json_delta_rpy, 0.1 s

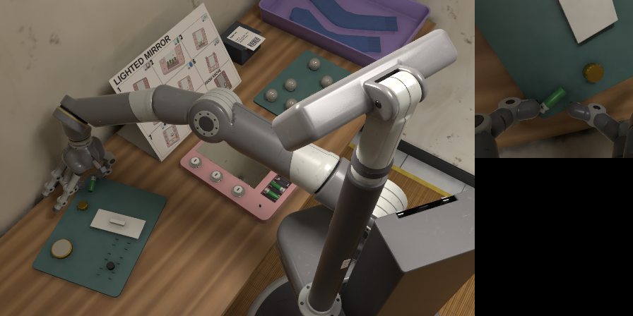R 542 592 31, -5 10 -99, -39 91 11, 36, tips 0 -31 158, 30 122 160, 0 28 160, -30 124 157. Base. Camera -357 431 1270, 55 -18 -81, -31 -95 0

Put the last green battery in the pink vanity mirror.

{"arm": {"position": {"x": 0.0, "y": -0.1, "z": -4.4}, "grip": 0.18, "thumb": {"thumb_x": 0.0, "thumb_y": 2.4, "thumb_z": 0.0}, "middle": {"middle_x": 0.0, "middle_y": -2.5, "middle_z": 0.0}}}
